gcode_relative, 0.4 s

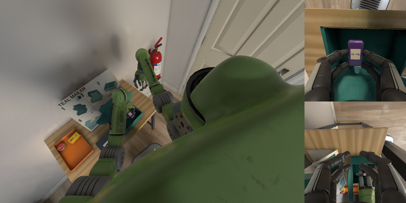R 528 -272 179, -5 20 -98, -98 -22 0, 22, tips 18 -19 147, 18 18 147, -18 18 147, -18 -19 147. L 444 -88 84, 2 1 -100, -21 98 0, 28, tips 18 22 146, 18 -22 146, -18 -22 146, -18 22 146. Base. Camera 86 -43 820, 39 -30 -87, -61 -79 0

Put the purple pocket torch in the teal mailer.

T1 G91 G1 X0.0 Y0.3 Z0.1
T2 G91 G1 X0.9 Y1.2 Z-44.5 A0.0 B0.0 C0.0 S13.3
